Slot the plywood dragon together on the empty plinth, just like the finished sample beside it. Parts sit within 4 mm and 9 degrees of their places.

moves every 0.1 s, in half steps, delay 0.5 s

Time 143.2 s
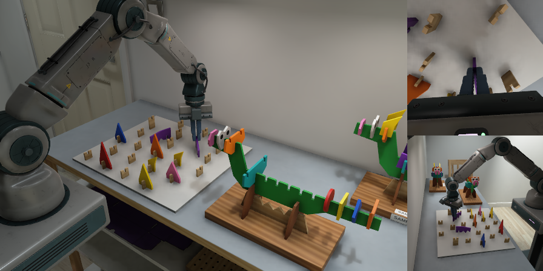C529 R494653521501599487599501512005e453539474

R512452493500498500500
R525446483500496500500
R549444466503488501500
R566444450503480503500
R574446438504474505500
R571450433503474503500
R567452428503474503500
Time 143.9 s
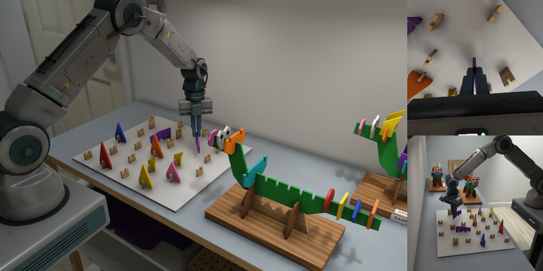C529 R495647520501599486599501513005e453535471

R563452423503476503500
R560452420503476503500
R557452419504476500500
R552452417504476500500
R548452414503476503500
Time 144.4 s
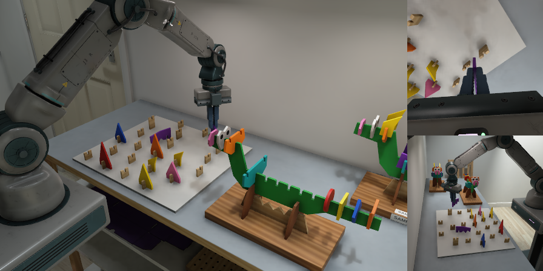C529 R512633506501599490595502532005e459529456

R544454409503476503500
R541458408503476503500
R538460406504476500500
R535462403504474500500
R527468399504474500500
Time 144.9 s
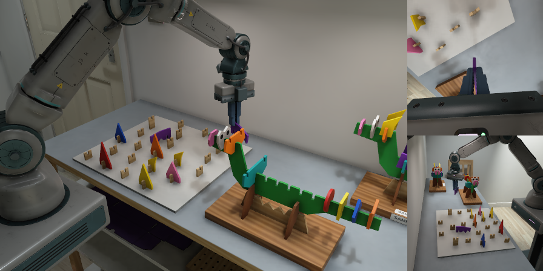C529 R526621486501600494586502551005e462523441

R522474399503474501500
R515490407503476501500
R509504418503480501500
R503518446503488501500
R500526474
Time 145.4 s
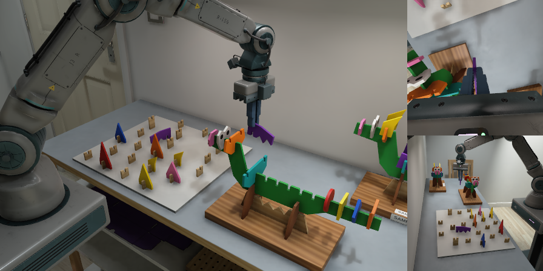C529 R536610462500600498572501569005e462519426

R499522494
R500508500
hold
hold
R500506500
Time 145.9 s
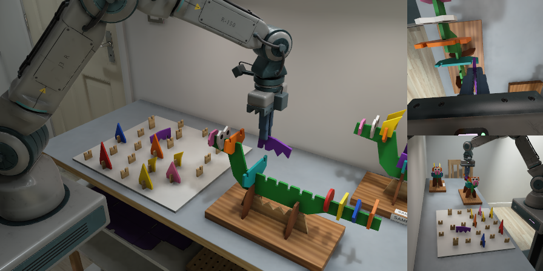C529 R539610442500600501560499580005e462518416

R500512500
R500516500
R501516502
R504514505493500505500
R507512510485500511500
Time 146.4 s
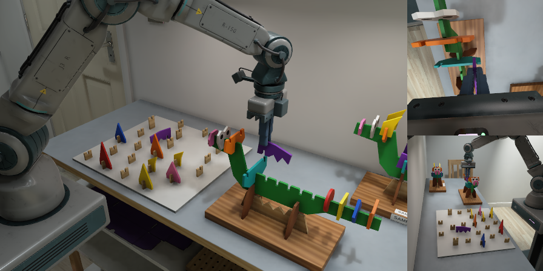C529 R539612442500600501560500580005e463518416

R510512513481500512500
R507512512481500512500
R505512507488500507500
R501514502
hold
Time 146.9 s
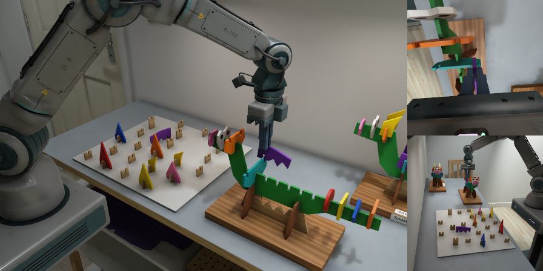C529 R540616443497600498560503580005e466521419

hold
hold
R498502496506500498500
R495504493509500496500
R495506493509500496500
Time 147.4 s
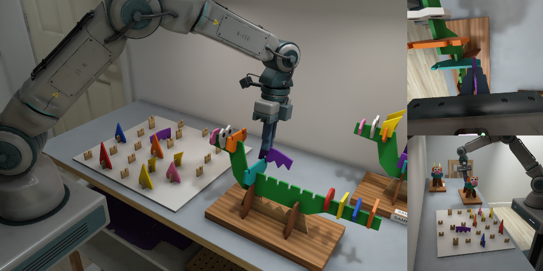C529 R541618445491599487559516579005e470526424

R496512495504500498500
R500512500
R501512502
R500510500
hold
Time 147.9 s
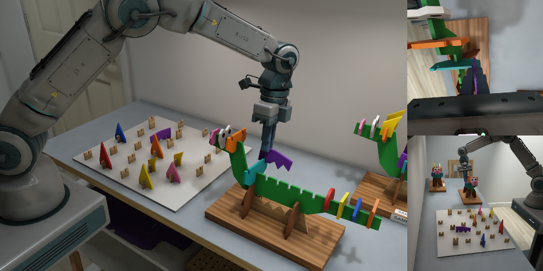C529 R541618444493599491559512580005e469524421

hold
hold
R499504498497500503500
R499504498494500507500
R498506496
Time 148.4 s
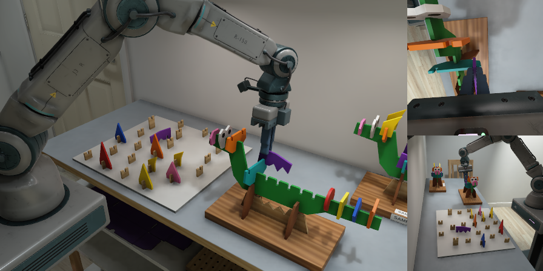C529 R541620444493599491559511580005e469525421

hold
R497504497498500501500
R500504500
hold
hold
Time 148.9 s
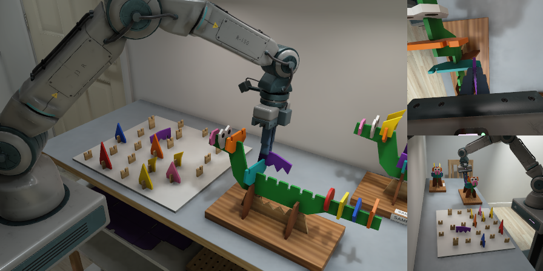C529 R541621444490599489559514580005e471527422

hold
R500504500
R500506500499498503500
R500510500
R499516498
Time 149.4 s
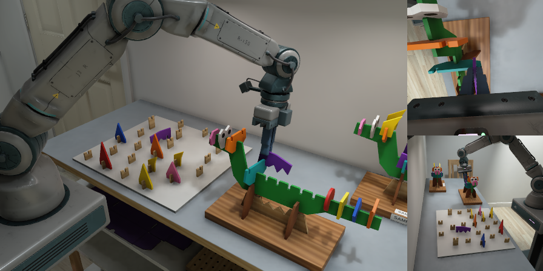C529 R541621444490599488559515579005e471527423

R497518497
R497516497
R499512498
hold
R499504498
hold
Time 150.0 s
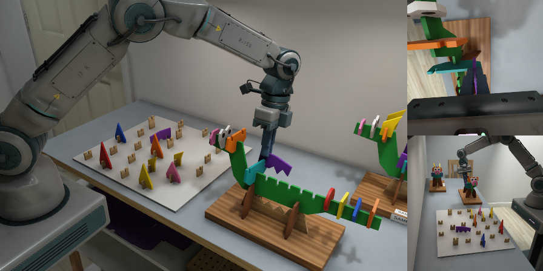C529 R541623444489599488558516580005e472528423

hold
R498500496503500497500
R496496495506500493500
R495492493511502491500
R494492492514502487500
R494490492516502487500
R494492492512500488500
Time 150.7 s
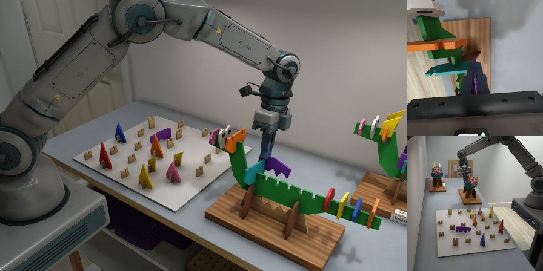C529 R541624444489599488558516580005e472528423

R496494495508500494500
R499498498504500498510
hold
hold
hold
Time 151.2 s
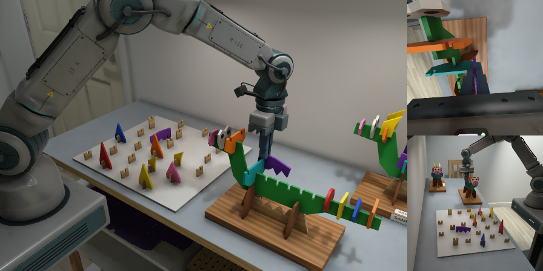C529 R539622443499600499560502580005e466521417

R500496500
R499484498
R497466499498500501509
R494444502
R491428510500502500500
R481428528500512500500
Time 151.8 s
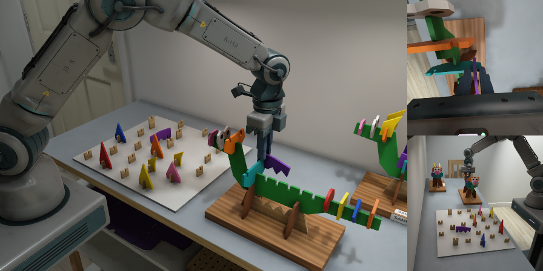C529 R539621442500600501560499580015e465521416

R469440544498522501500
R457462557499530503500
R453482563499536503500
R452500566497540503500
R449510569497540503500
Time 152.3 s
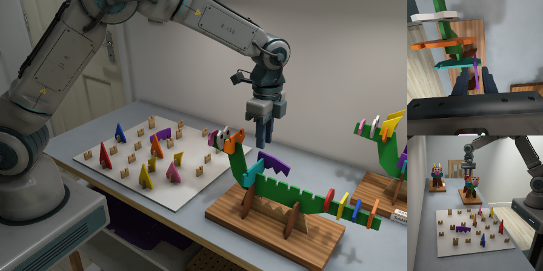C529 R538609443500600501561499579024e460516417

R446518573497540503500
R444524574496540502500
R446532577496540502500
R444536578498540501500
R444538578498540501500
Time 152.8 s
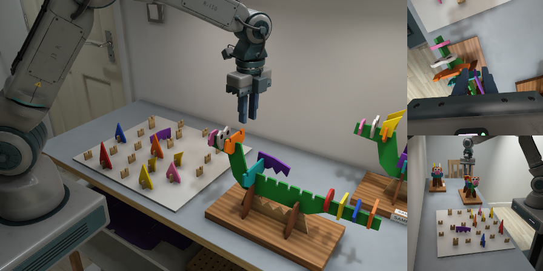C529 R527603458498600499581502558024e453512425

R442540577496540502500
R442542579496538502500
R444544578496538502500
R444544578496540502500
R442546579496540502500
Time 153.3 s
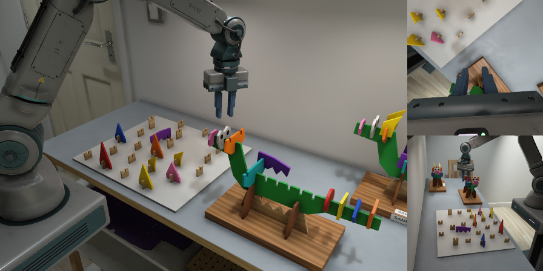C529 R513610478497600497596504526024e449512435

R442546579496540500500
R444546578496540500500
R444546578496540500500
R445546576496538502500
R445544576496538500500
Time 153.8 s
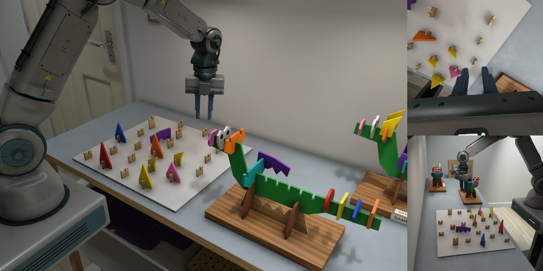C529 R498621497494600495599506491024e448516449

R448542572496540500500
R447540570496540500500
R452540566496538500500
R453538563496538500500
R459536557495536498500
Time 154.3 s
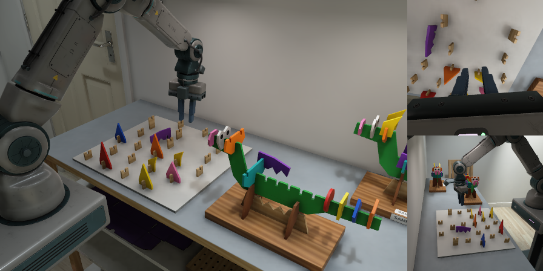C529 R483633517491599493591505458024e445524465

R467534545497524499500
R478532529
R491520515
R498508505
R500500500500500500500
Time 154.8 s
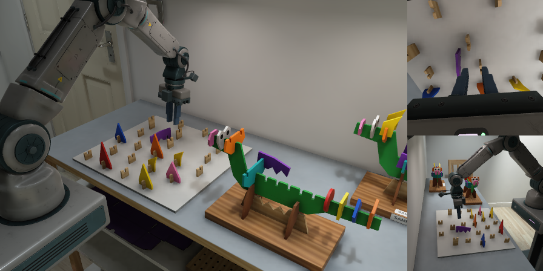C529 R471643534489599491571501429024e440534479

hold
R500502500
R500510500
R497520499
R497522497
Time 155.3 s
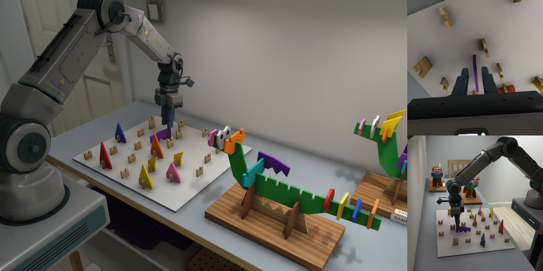C529 R467649540489599491565500424024e439538483

R497520499
R499512498
hold
hold
R500500500500500500476
hold
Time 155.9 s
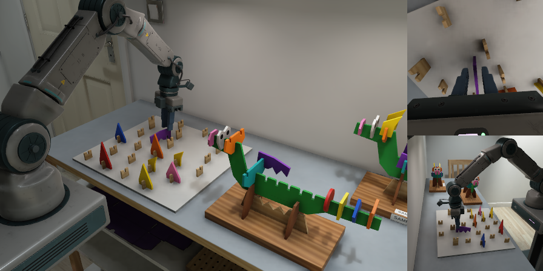C529 R466652539489599491565500424024e440540484

hold
hold
hold
hold
R500482500
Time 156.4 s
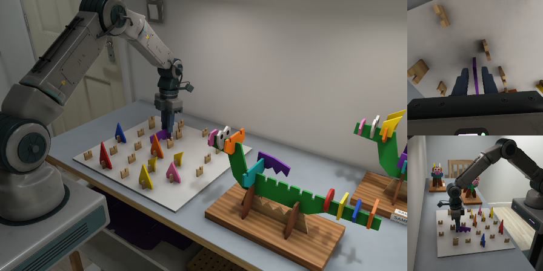C529 R466653539489599491565500424006e440540484

R502462499
R502432495
R504412490
R509396481500496500500
R516394467500490500500
R525398450503480501500
R532406438504470500500
